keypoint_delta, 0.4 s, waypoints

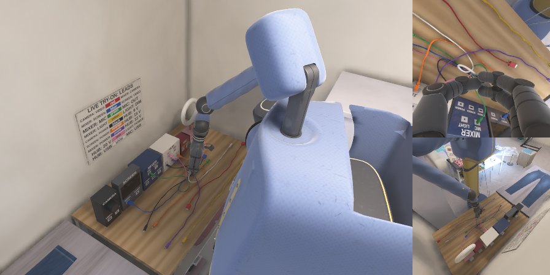R -26 1099 1143, -15 98 -13, -1 -13 -99, 0, tips 0 -11 160, 15 3 160, -15 4 159. Base. Camera 1234, 3 61 79, 100 -4 0

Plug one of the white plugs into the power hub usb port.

R533508549488498507477497509t500504497i500498498m500500500 B500500500
